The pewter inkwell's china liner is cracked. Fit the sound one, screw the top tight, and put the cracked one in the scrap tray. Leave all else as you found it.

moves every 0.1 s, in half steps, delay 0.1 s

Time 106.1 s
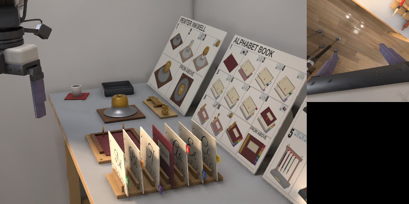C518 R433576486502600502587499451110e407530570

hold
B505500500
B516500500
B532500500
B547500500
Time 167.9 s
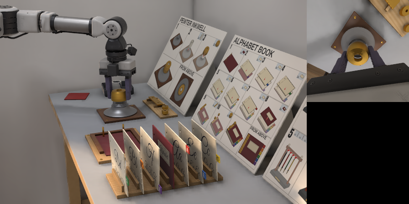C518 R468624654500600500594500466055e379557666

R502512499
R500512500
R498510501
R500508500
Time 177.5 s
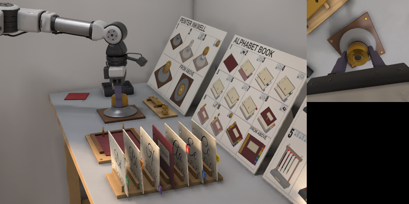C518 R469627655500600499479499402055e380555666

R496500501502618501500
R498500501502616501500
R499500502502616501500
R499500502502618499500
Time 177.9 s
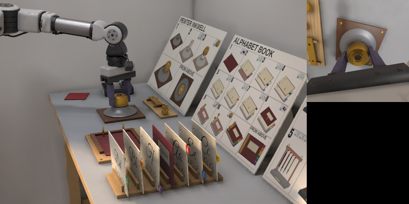C518 R469627655500600499414499449055e380555665

R499500502502618499500
R499500502502616499500
R499500502502616499500
R499500502502618499500
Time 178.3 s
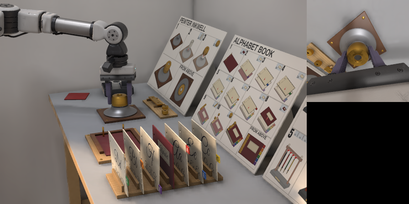C518 R468627655499600499404500528055e380555665

R499500502502618499500
R499500502502616499500e497520503
R501500502502616499500
R501500502502618499500
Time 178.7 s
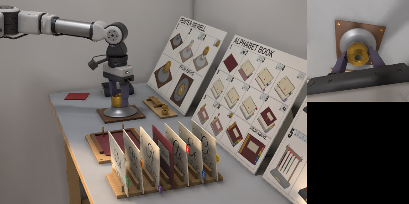C518 R468627655499600500465500594055e380558666

R501500502502594499500
R501500502502548499500
hold
R500500500500502500500
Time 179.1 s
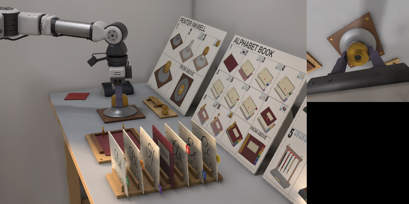C518 R468627655500600500496500600055e380558666

hold
hold
hold
R501500502502500499512
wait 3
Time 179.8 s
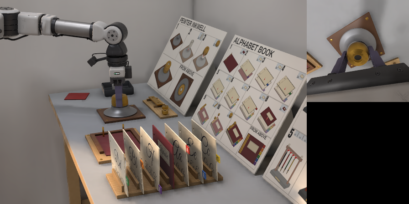C518 R468627655500600500496500600066e380558666

R500500500500500500500
hold
R499500498500476500500
R499500498500432500500
R500500500499396498500
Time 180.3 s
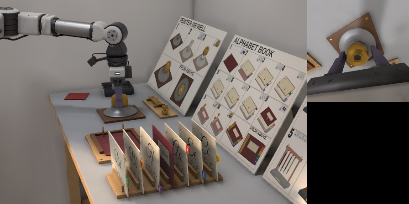C518 R468627655500600500485500599067e380558666

R500500500499384498500
R500500500500382500500
R500498500500384500500
R500500500500384500500
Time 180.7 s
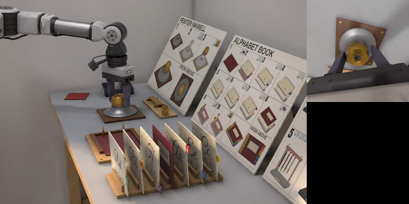C518 R468627655500600500418500558067e380557666

R498500501499382498500
R500500500498382499500
R500500500498382499500
R500500500500384500500
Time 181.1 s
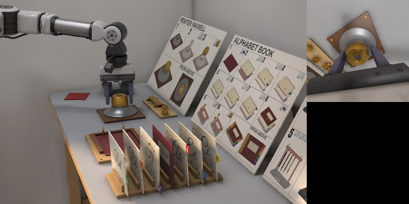C518 R468627655500600500405500469067e380556666

R500500500500384500500
R500500500500384500500
R500500500499382498500
R500500500499382498500
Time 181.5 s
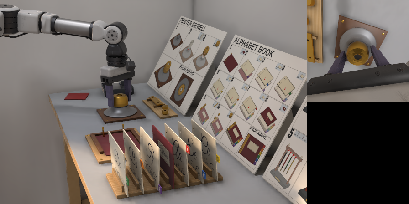C518 R468627655500600500458500409067e380555665

R500500500499382498500
R500500500500384500500
R500500500500384500500
R500500500500384500500
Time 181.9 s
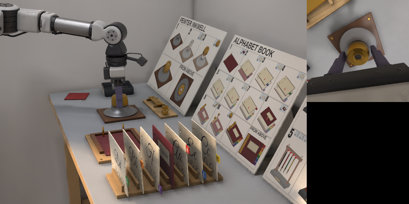C518 R468627655500600500538500407067e380554665

R500500500499382498500
R500500500499382498500
R500500500500382500500
R500500500498384501500
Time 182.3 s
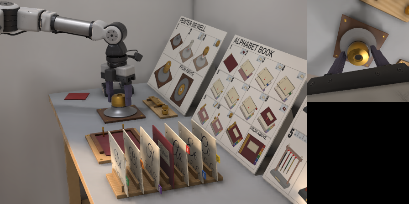C518 R468627655500600500594500465067e380553665

R500500500499384498500
R500500500499382498500
R500500500500382500500
R500500500498382501500
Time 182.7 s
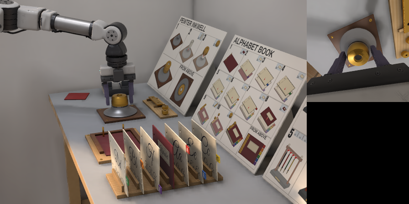C518 R468627655500600500593500536067e380552665

R500500500500384500500
R500500500500408500500
R500500500500452500500
hold
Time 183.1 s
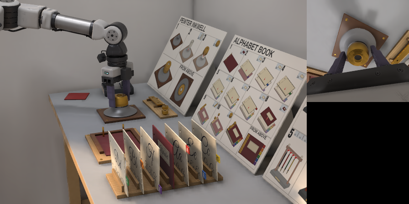C518 R468627655500600500546500589067e381550665

hold
R500500500500500500500
hold
hold
R500500500500500500478
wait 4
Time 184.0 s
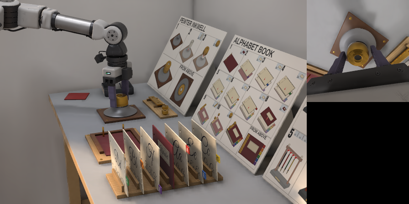C518 R468627655500600500546500589055e381550665

hold
hold
hold
R500500500500526500500
R500500500500568500500
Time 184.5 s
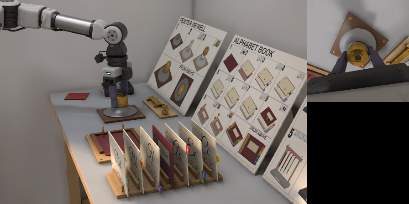C518 R468627655500600500551500586054e381550665

R500500500500602500500
R500500500500616500500
R498500501500618500500
R498500501500616500500
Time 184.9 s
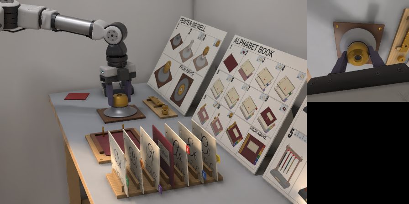C518 R468627655500600500596500527054e381552665

R498500501502616501500
R498500501502618501500
R498500501501618502500
R498500501501616502500
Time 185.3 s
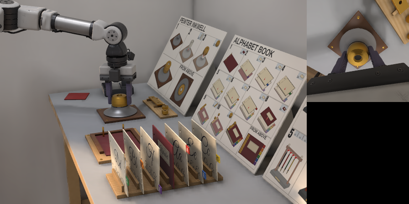C518 R469628655500600500586500448054e380552665

R498500501501616502500
R496500501502618501500
R496500501502618501500
R496500501502616501500
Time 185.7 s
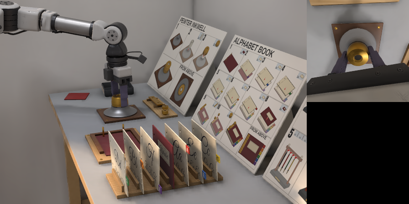C518 R469628655501600499520499402054e380553665

R496500501502616501500e496508501
R496500501502618501500
R496500501502618501500
R497500503502616501500
